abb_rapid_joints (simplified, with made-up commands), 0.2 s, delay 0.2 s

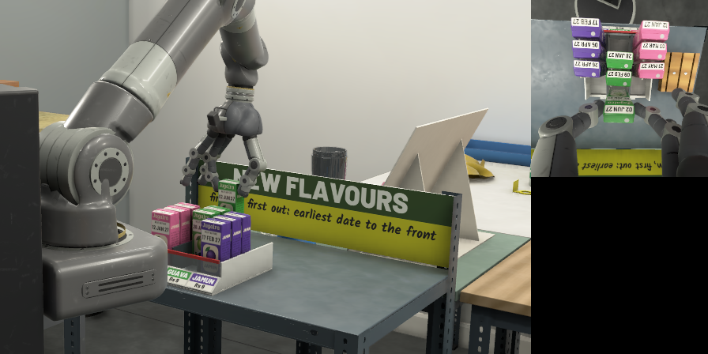R joints -11 44 33 77 -45 86 -87, 579 333 176, -12 -2 -99, -29 96 2, 44, tips 0 -36 176, 30 95 176, 0 32 178, -30 95 176. Torso joints 883. Base. Camera -526 -1129 560, 62 76 -20, 78 -63 3
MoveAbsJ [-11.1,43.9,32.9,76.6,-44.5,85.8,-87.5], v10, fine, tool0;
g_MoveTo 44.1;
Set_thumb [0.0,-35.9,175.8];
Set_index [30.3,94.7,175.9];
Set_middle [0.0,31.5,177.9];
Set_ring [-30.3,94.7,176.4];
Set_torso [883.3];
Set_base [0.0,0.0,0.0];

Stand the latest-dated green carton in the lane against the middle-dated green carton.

MoveAbsJ [-11.6,47.1,31.9,76.6,-43.6,84.7,-84.6], v100, fine, tool0;
g_MoveTo 29.4;
Set_thumb [0.0,-23.3,172.7];
Set_index [30.3,95.3,175.7];
Set_middle [0.0,10.7,171.8];
Set_ring [-30.3,95.1,176.1];
Set_base [-0.1,0.0,0.0];
